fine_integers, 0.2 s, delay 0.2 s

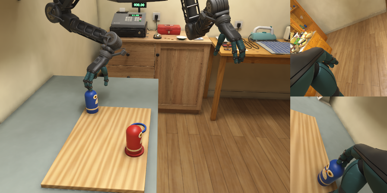R 158 -317 940, 1 -4 -100, 22 -98 4, 73, tips 15 4 125, 24 92 125, 7 91 124, -10 41 66. L 491 144 1104, 0 0 -100, -100 0 0, 96, tips 15 12 123, 21 -106 124, 4 -106 125, -13 -107 122. Base. Camera 1116 -647 1405, -75 47 -47, 52 85 1
15789,-31662,94025,30870,3388,100,7291,1510,372,12460,2402,9197,12519,651,9130,12350,-1001,4058,6578,49071,14447,110380,22212,-22212,25,9600,1505,1198,12309,2112,-10565,12424,398,-10618,12530,-1256,-10691,12154,0,0,0

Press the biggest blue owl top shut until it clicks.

15721,-31611,94071,31256,3438,-114,7013,1512,356,12464,2306,8849,12564,567,9004,12597,-1001,4058,6561,48983,14594,110389,22214,-22214,1,9600,1503,1195,12310,2112,-10563,12425,398,-10616,12531,-1257,-10691,12154,4,-2,0
